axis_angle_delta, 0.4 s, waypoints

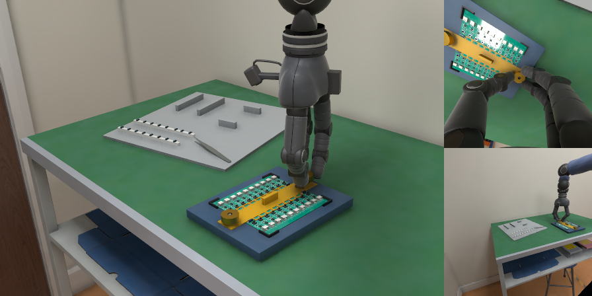R 834 -253 824, 0 -1 -100, 80 60 -1, 12, tips 0 -18 177, 15 15 178, -15 17 178. Camera 390 -819 1189, 43 80 -41, 87 -50 -5

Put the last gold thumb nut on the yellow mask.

position: 0.1 0.4 0.0; rotation: 0.00 0.00 -1.00 46.3; gripper: 0.0; thumb: 0.0 0.9 -0.3; index: 0.0 -0.5 -0.2; middle: 0.0 -0.6 -0.2
